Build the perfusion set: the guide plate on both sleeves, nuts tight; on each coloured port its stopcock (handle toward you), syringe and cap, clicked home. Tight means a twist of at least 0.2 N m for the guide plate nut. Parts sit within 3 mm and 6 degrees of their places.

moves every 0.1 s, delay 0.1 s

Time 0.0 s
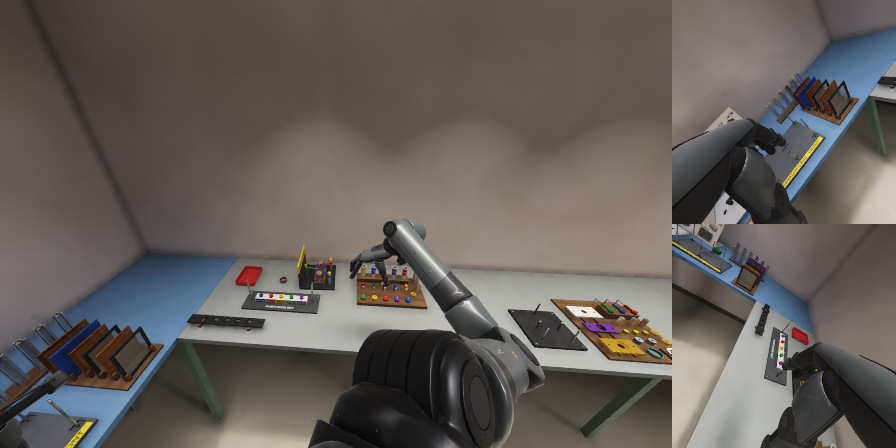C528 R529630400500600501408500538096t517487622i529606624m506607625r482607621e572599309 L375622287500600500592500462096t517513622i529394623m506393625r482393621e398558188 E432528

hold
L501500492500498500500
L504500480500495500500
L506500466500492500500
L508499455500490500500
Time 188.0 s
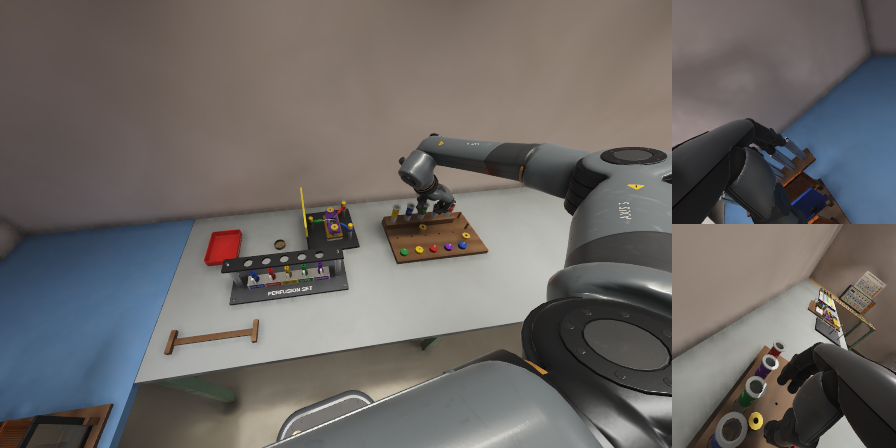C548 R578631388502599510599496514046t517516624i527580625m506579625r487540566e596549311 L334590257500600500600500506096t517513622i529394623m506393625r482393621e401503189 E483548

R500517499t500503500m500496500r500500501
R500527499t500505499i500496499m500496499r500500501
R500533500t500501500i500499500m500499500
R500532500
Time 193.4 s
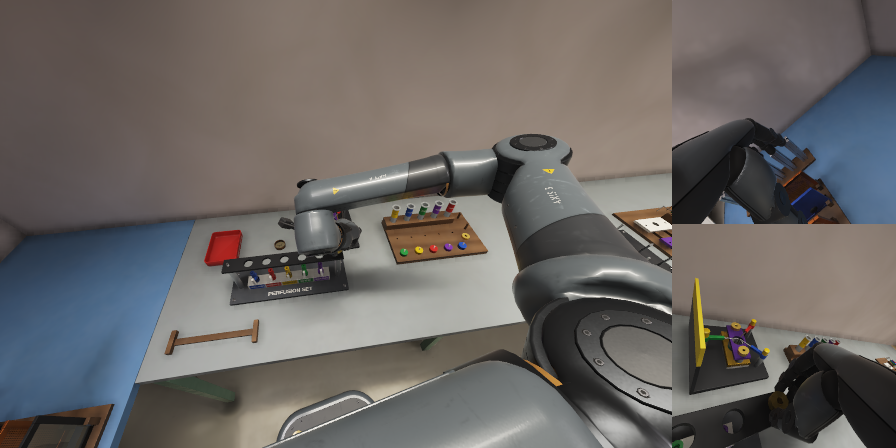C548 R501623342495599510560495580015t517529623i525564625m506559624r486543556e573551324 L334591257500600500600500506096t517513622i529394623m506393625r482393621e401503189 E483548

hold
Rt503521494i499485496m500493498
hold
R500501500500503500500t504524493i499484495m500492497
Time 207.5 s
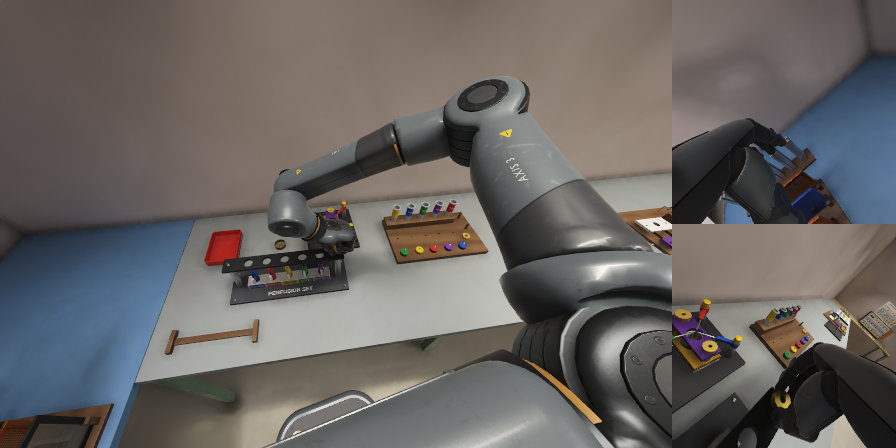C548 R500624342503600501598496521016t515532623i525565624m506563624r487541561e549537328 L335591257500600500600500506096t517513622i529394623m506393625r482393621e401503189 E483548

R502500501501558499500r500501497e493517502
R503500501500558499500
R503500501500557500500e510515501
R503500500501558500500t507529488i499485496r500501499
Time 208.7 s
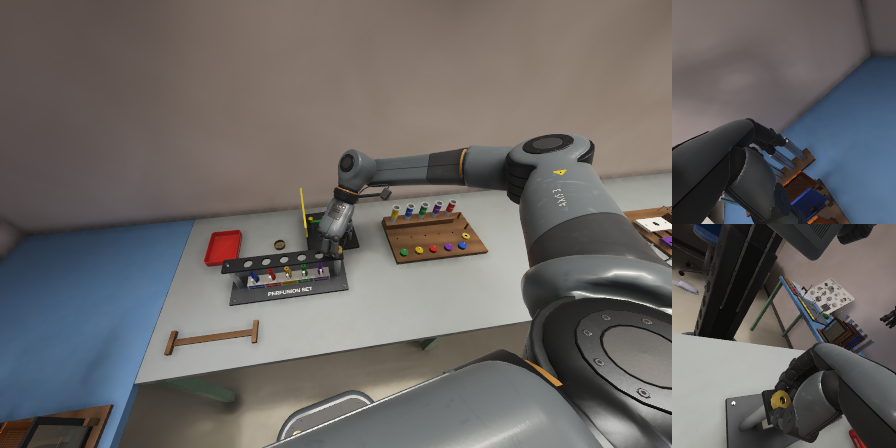C548 R500624343498600497437497422016t516531623i525564624m506562623r487542557e579550321 L334591257500600500600500506096t517513622i529394623m506393625r482393621e400503189 E483548

R501501495500557499500
R500501495500554500500 L499500498
R500500496500548500500 L499500498
R500500496500539500500
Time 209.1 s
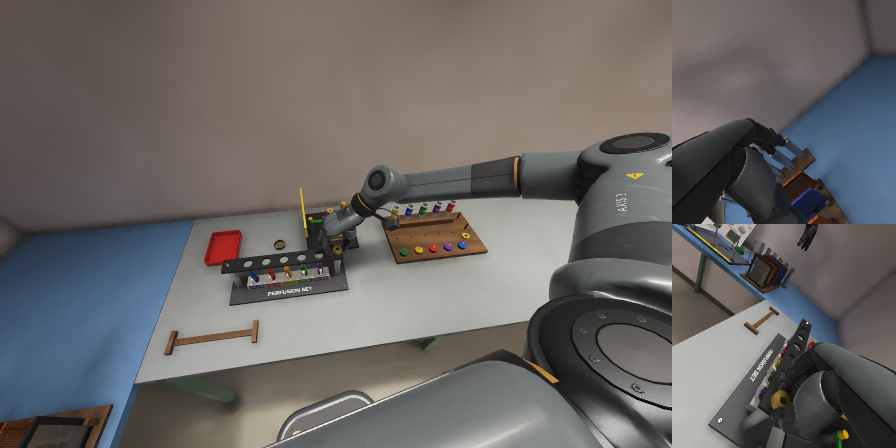C548 R500624343497600500400497500016t515531623i525564624m506562624r487542557e597542310 L334591257500600500600500506096t517513622i529394623m506393625r482393621e400503189 E483548

R499500496500522500500
R499500497500508500500
L500500500
hold
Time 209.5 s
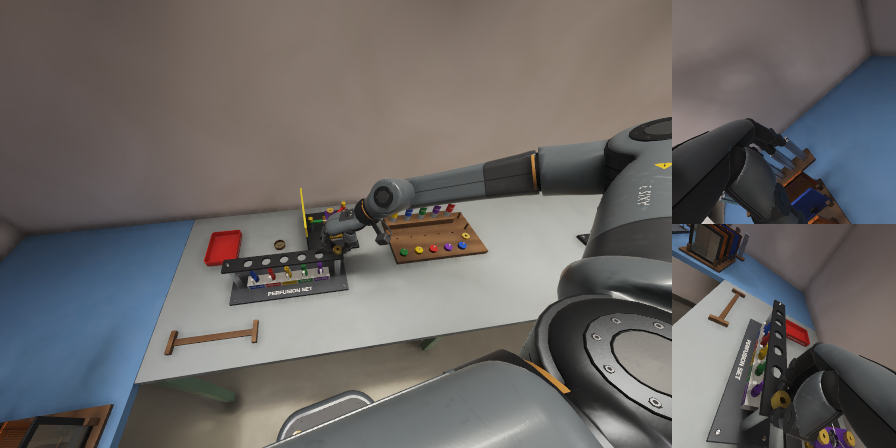C548 R500624343496600500402496521016t515531623i525564624m506562624r487542557e598538308 L334591257500600500600500506096t517513622i529394623m506393625r482393621e400503189 E483548

Rt505524492i499489497m500491497 L500500499
R499500497501499500500t502508498i500496499m500497499
R499500497500497500500t500499500i500501500m500501500
R500499497500488500500t500499500i500501500
R500498498500477501500t501499500i500502500m500502500
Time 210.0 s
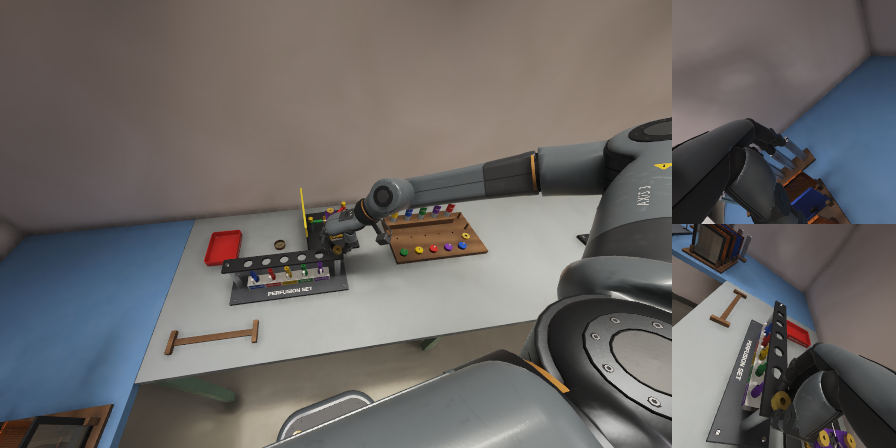C548 R501624342496600500401496513020t515528623i525565624m506565624r487542557e598539309 L334591257500600500600500506096t517513622i529394623m506393625r482393621e401503189 E483548

R501498499500464501500t501499500i500503500m500501500
R501499501500453501500t501495499i501506500m500505499r500499501
R500500502500447502500t501493499m500507499r500499505
R500501502500444502500t501495500i500503500m500506500r500499505e461513527
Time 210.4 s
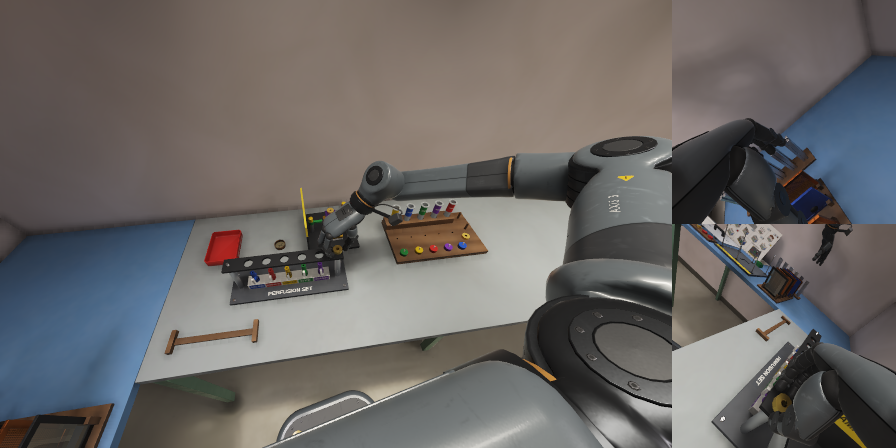C548 R501624342496600498413496451030t516523623i526571624m506570624r487541559e591548315 L334590257500600500600500506096t517513622i529394623m506393625r482393621e400503189 E483548

R500501501500443501500m500502501r500499506
R499500501500443500500t500500501r500499505
R499500501500443499500
R500500501501442499500r500500502
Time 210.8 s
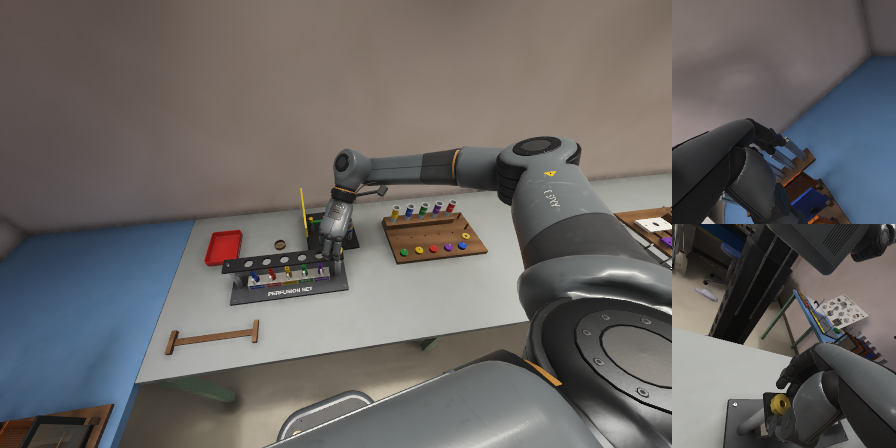C548 R500624342498600496479495402034t517521624i526572624m506572624r487540566e571552325 L334591257500600500600500506096t517513622i529394623m506393625r482393621e401503189 E483548

R500500501501443500500
R500499501501443500500
R500499501501443500500e465484504
R500500501501443499500
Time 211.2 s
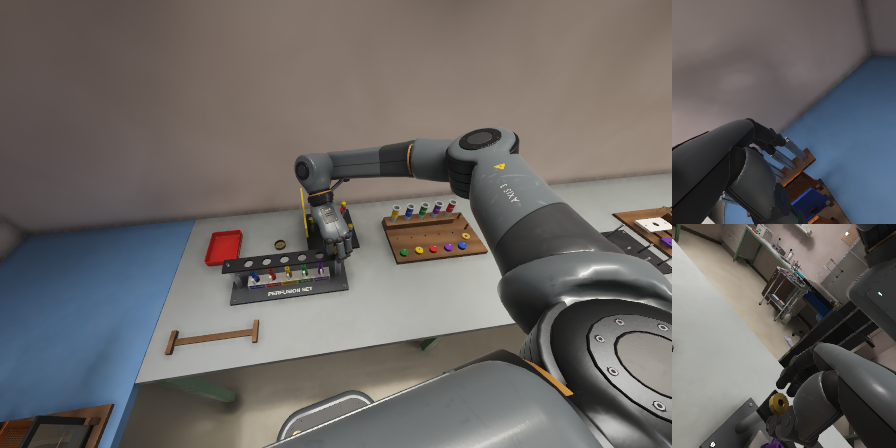C548 R500624342501600496560497420033t517521624i526572624m506572625r487540566e554548328 L334591257500600500600500506096t517513622i529394623m506393625r482393621e401503189 E483548

R500500501501442499500
R500500500501442500500 L500500500
R501499501500443501500
R501499500500444500500
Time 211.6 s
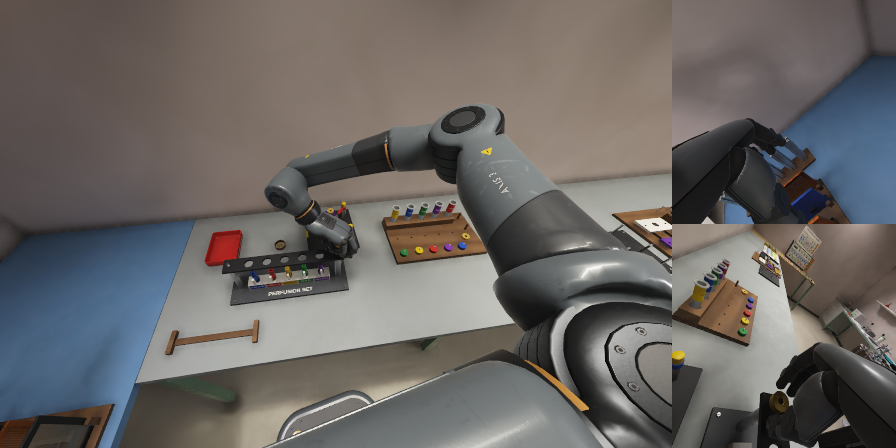C548 R500624342503600499600497493033t517522624i526572624m506572625r487540566e548540328 L334591257500600500600500506096t517513622i529394623m506393625r482393621e401503189 E483548

R501499500500444500500
R501499500500443501500e514474495
R501499500500443501500
R501500499499444501500
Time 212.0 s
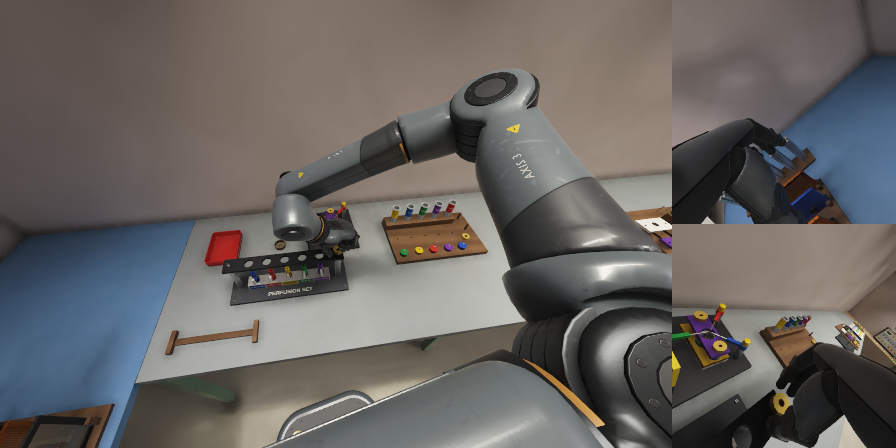C548 R500624343502600503570496571033t517522624i526572624m506572625r487540566e554529326 L334591257500600500600500506096t517513622i529394623m506393625r482393621e401503189 E483548

R501500499499444501500
R501500499499444501500e539480485
R501501499499444501500
R501502499499448501500
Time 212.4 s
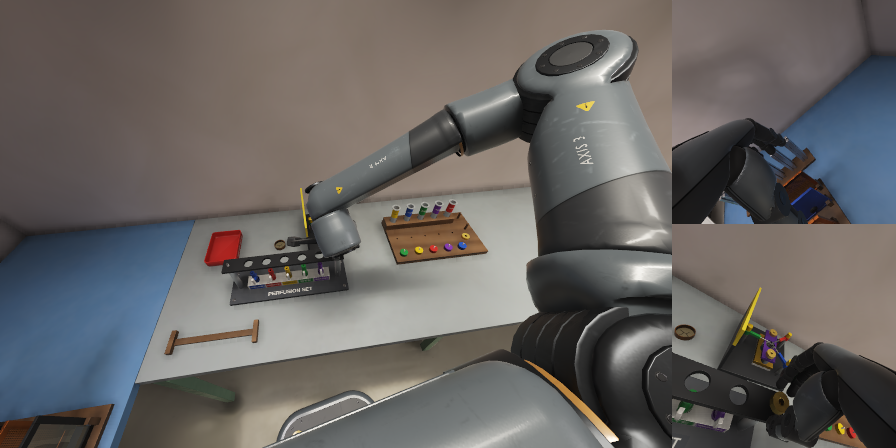C548 R500624342500600504493496600033t517522624i526572624m506572625r487540566e571521320 L334591257500600500600500506096t517513622i529394623m506393625r482393621e400503189 E483548

R501502499500467501500
hold
hold
hold
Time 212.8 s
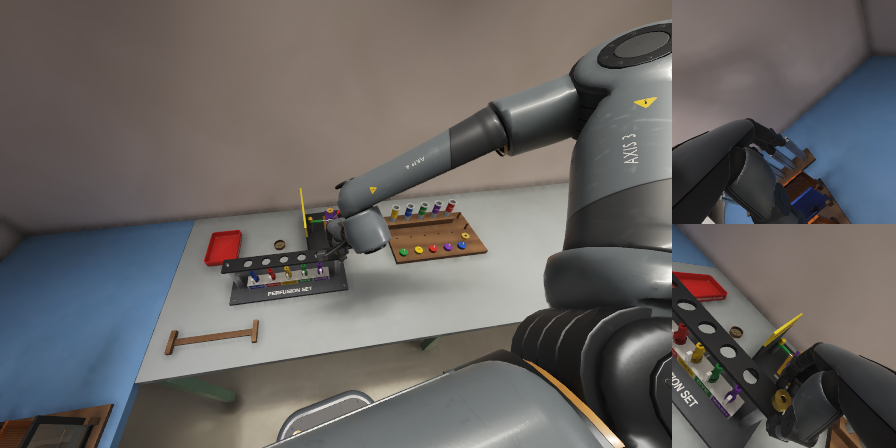C548 R500624342499600504464496593033t517522624i526572624m506572625r487540566e578520317 L334591257500600500600500506096t517513622i529394623m506393625r482393621e400503189 E483548

hold
hold
Rt500506500i500496500m500495500
hold
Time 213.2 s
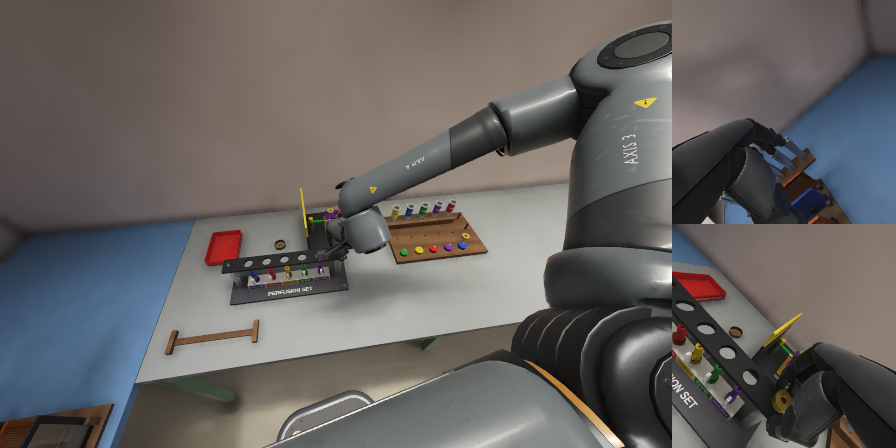C548 R500624342498600504465496594031t517523624i526571625m506571625r487540566e578520317 L334591257500600500600500506096t517513622i529394623m506393625r482393621e400503189 E483548

R500500501500502500500t500506500i500496500m500495500
R500500501500506500500t500505500i500496500m500495500
R499500500500517500500t500505500i500496500m500495500e485501507
R499500500500530499500t500500499i500501500m500495500
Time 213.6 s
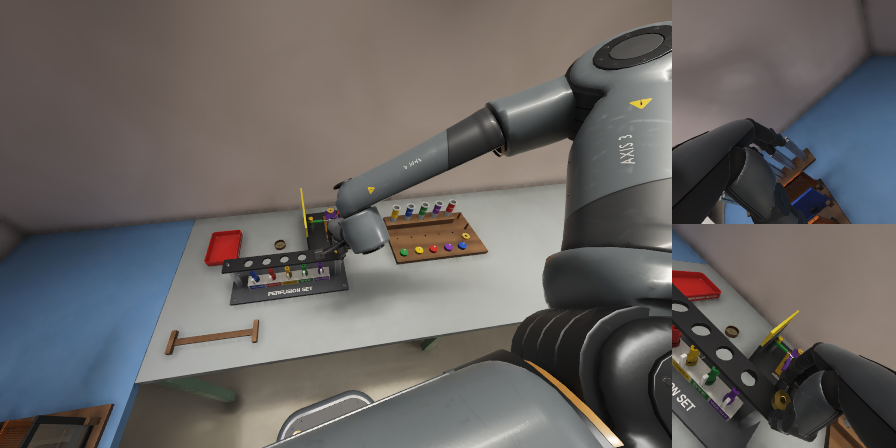C548 R500624342498600504477496597020t516529624i525566625m506565625r487540566e575520318 L334591257500600500600500506096t517513622i529394623m506393625r482393621e400503189 E483548

R499500501501543499500t501506498i500497499m500497499
R499500501501552499500t503519494i499491497m500493496r500500498
R499499501501556499500t504530489i499486496m500489494r500500497e458518514
R499499501501557499500t506533486i499485495m500488494r500500497
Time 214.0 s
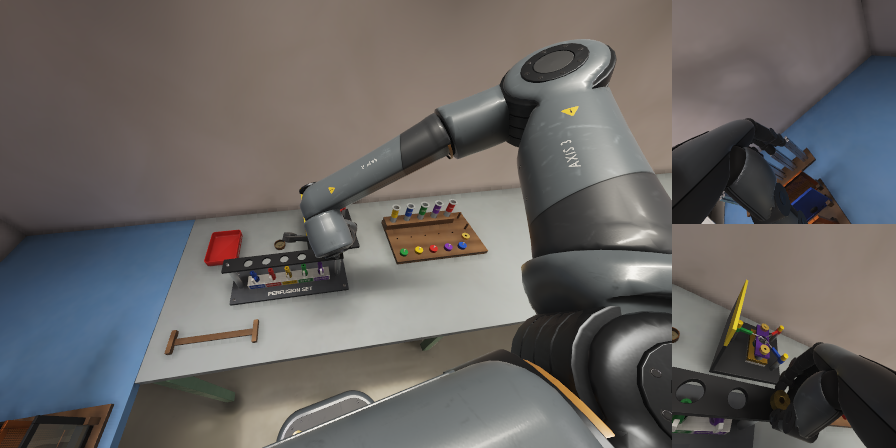C548 R500624342501600503547497588016t515530623i525565624m506561623r487540565e559526325 L334591257500600500600500506096t517513622i529394623m506393625r482393621e401503189 E483548

R499499502501558499500t506532487m500489495r500500497
R499500503501558499500i499484495r500500497
R500500503501558499500t507530487r500500497
R501500503501558499500r500500497
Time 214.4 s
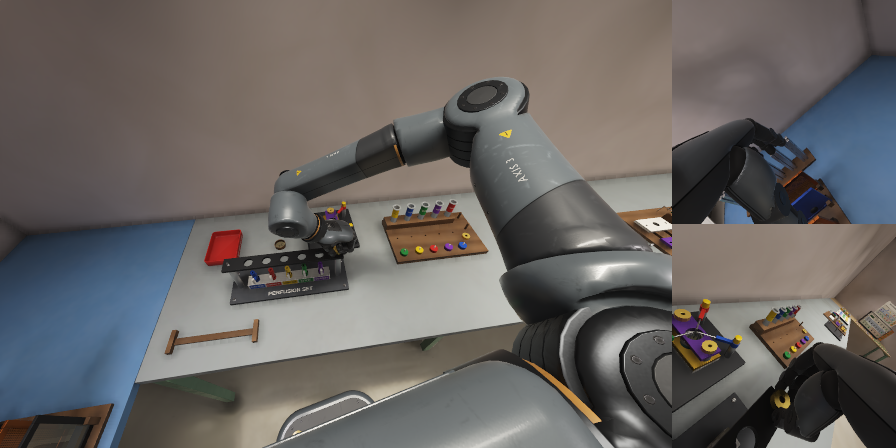C548 R500625342503600501598497521015t514532623i525565624m506561623r487540561e549537328 L334590257500600500600500506096t517513622i529394623m506393625r482393621e401503189 E483548

R501500502500557499500
R502500502500557499500t508530487r500501497
R503501502501558500500
R504501501501558500500e518515501
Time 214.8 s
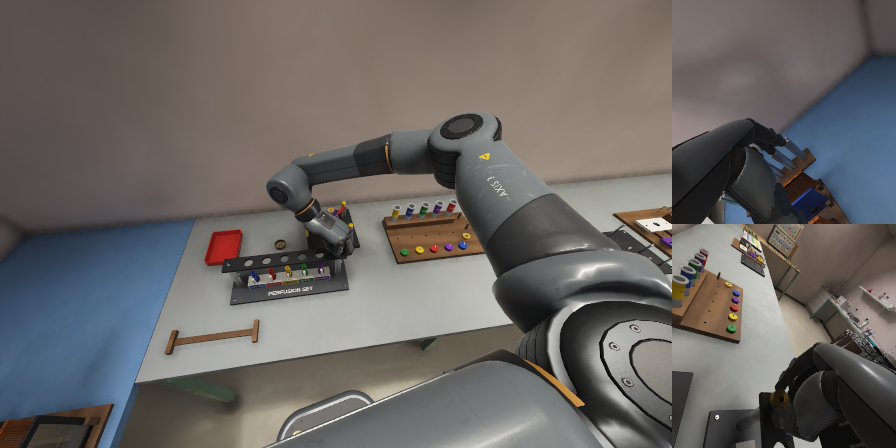C548 R500625342503600498586496450014t515532623i525566625m506561623r487541558e549545328 L334591257500600500600500506096t517513622i529394623m506393625r482393621e401503189 E483548

R504501500500558499500r500501499
R504501500500558499500
R505501499500558499500
R505501498500558500500
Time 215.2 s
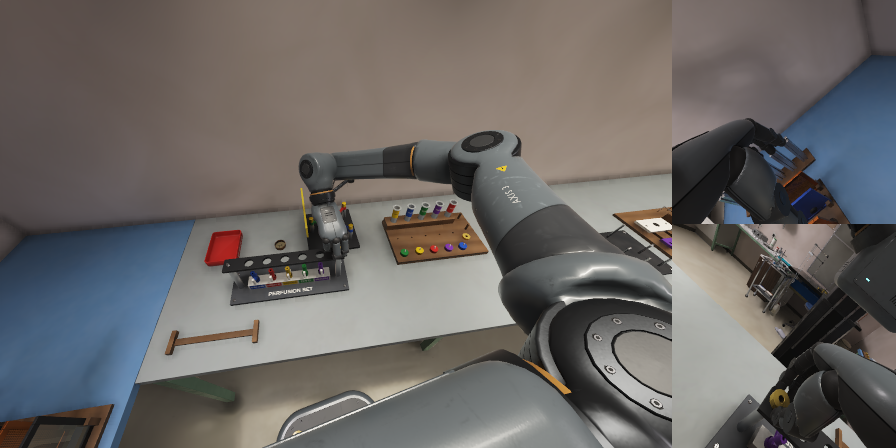C548 R500625343500600497508496400015t515531623i525565625m506560623r487542557e564552326 L334591257500600500600500506096t517513622i529394623m506393625r482393621e401503189 E483548

R505501497500558500500
R504501496500558499500
R503501496500559499500
R503501495500558500500t510531487m500490496r500501500
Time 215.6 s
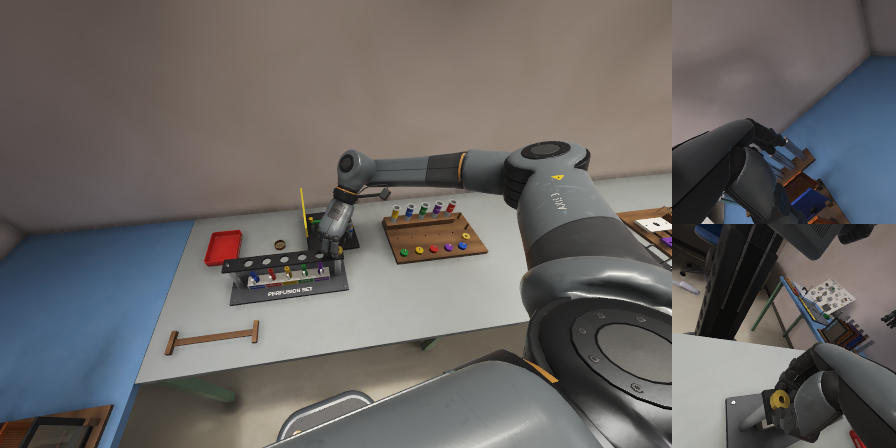C548 R500625343498600498429497429015t514531623i525565624m506560623r487542557e585551318 L334591257500600500600500506096t517513622i529394623m506393625r482393621e401503189 E483548

R502501495500557500500e542483472
R502501495500555500500e532478475
R501501495500548500500
R500501494500538500500 L499500498
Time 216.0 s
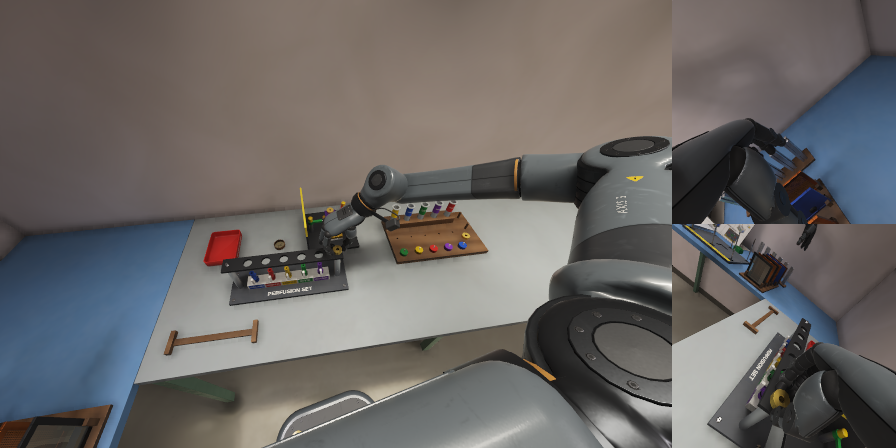C548 R501624343496600500400496501015t516531623i525565625m506560623r486543557e598543309 L334590257500600500600500506096t517513622i529394623m506393625r482393621e400503189 E483548

R499500495500522500500
R499500495
hold
hold
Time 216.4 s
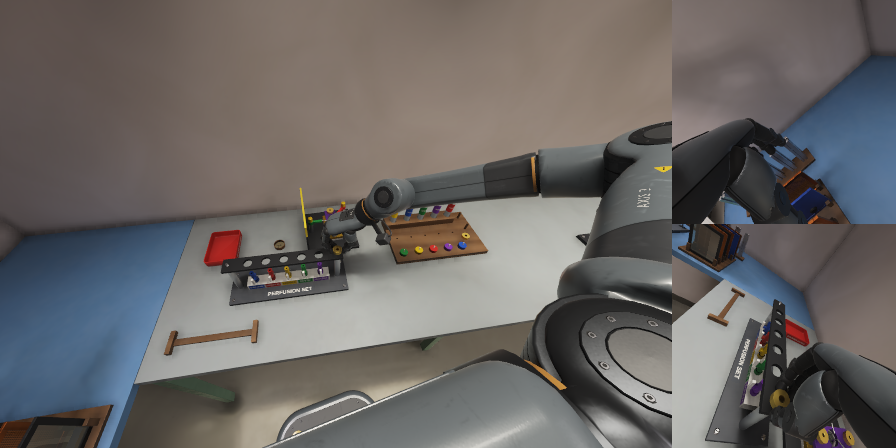C548 R501624343496600501402496520015t516531623i525565625m506560623r486543557e598539308 L334591257500600500600500506096t517513622i529394623m506393625r482393621e400503189 E483548

Rt505524491i499487496m500493497 L500499498
R499500495500497500500t502508498i500495499m500498499
R499499495500488500500t500499500i500501500m500501500
R499498496500477501500t500499500i500501500m500501500 L500500499
R500498496500464501500t501499500i500502500m500501500 L500500500
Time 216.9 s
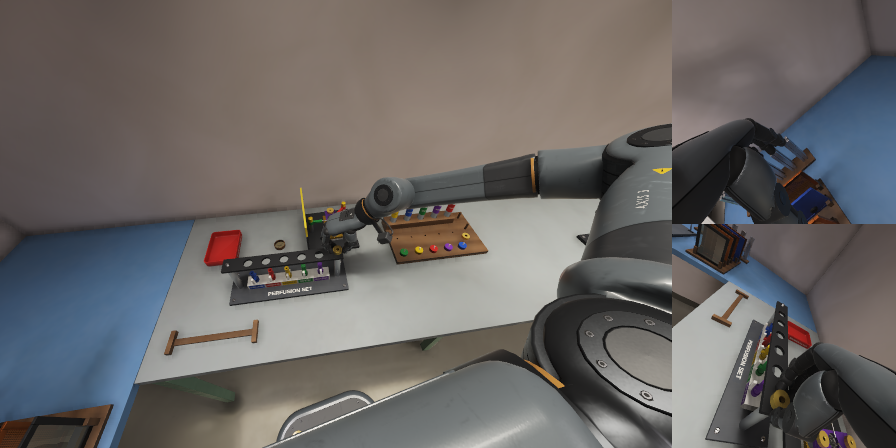C548 R501624343496600500400496509019t515529623i525566625m506562624r486543557e598542309 L334590257500600500600500506096t517513622i529394623m506393625r482393621e401503189 E483548

R500499497500453501500t501499500i500503500m500501500
R500500500500446501500t501495500i501506500m500504500r500499502
R500500501500443501500t501493500m500507500r500499505
R500499502500443501500t501493500i500502500m500507500r500499505
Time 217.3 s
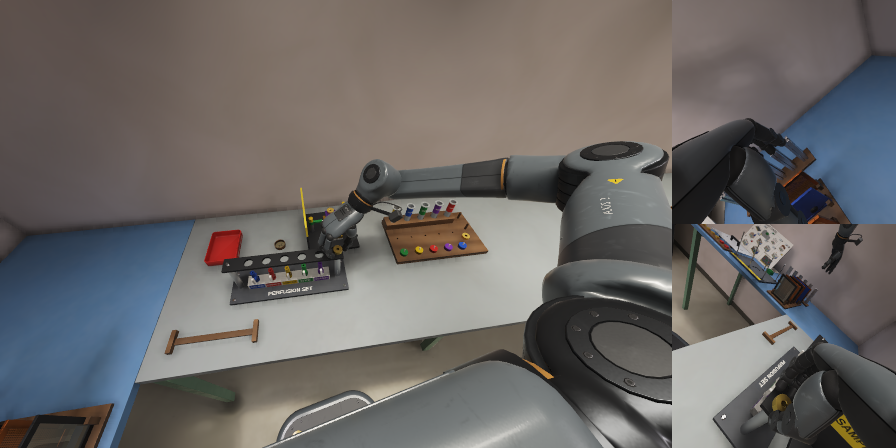C548 R501624342497600498418496442027t517525624i526571625m506567624r487542558e587551318 L334590257500600500600500506096t517513622i529394623m506393625r482393621e400503189 E483548

R500500502500443501500t500498500m500504500r500499505e451504523
R499500501500443500500i500499500m500501500r500499505
R499499501500443500500r500499504
R499500501501442500500t500501500
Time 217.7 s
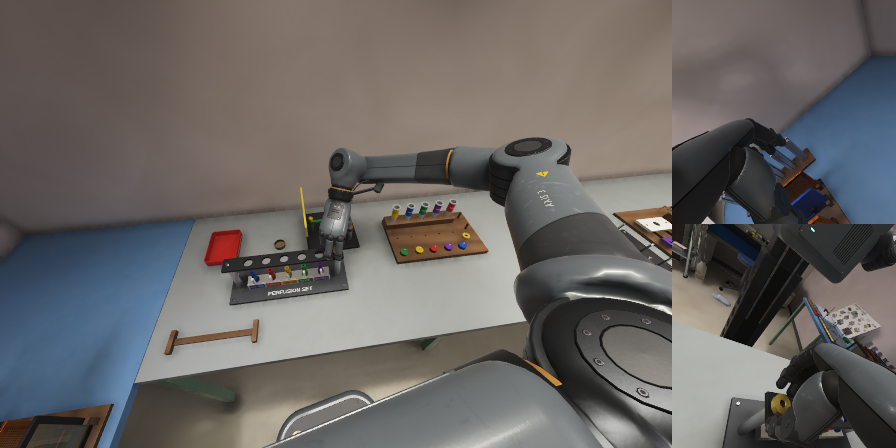C548 R500624342498600496490496401034t517521624i526572625m506572624r487541565e566552326 L334590257500600500600500506096t517513622i529394623m506393625r482393621e401503189 E483548

R500500501501443500500
R500500501501443500500r500500501
R500500501501443500500e472483502
R500500501501443500500e476471500
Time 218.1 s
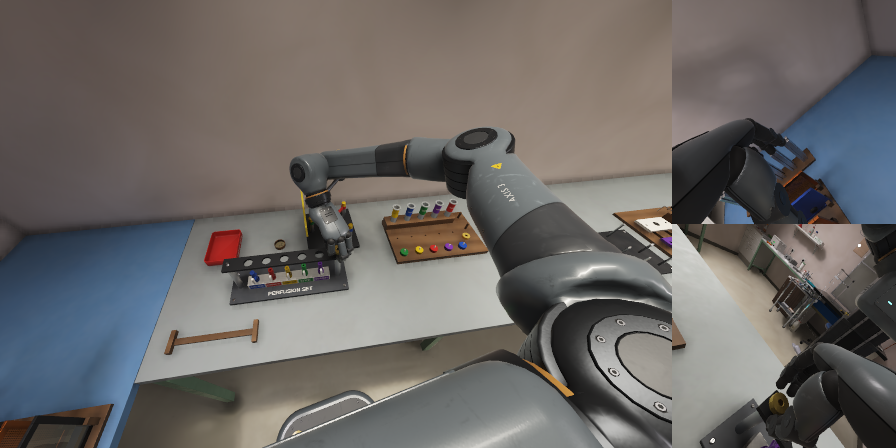C548 R500624342501600497568497427033t517522624i526572625m506572624r487541566e552548328 L334590257500600500600500506096t517513622i529394623m506393625r482393621e401503189 E483548

R500499501501443500500
R500499500500443500500e491470497
R501499500500443500500
R501499500500443500500
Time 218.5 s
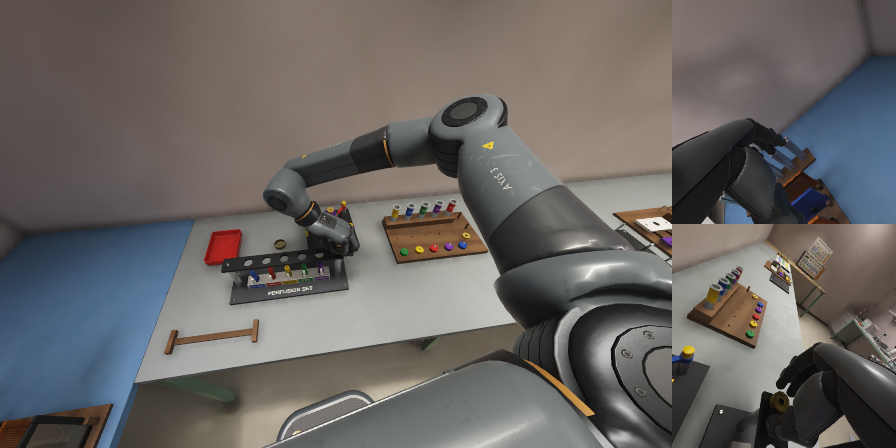C548 R500624343503600500600497504033t517522624i526572625m506572624r487541567e547535327 L334590257500600500600500506096t517513622i529394623m506393625r482393621e401503189 E483548

R501499500500444501500
R501499499499443501500e525481495
R501500499499444500500
R501500499499444501500
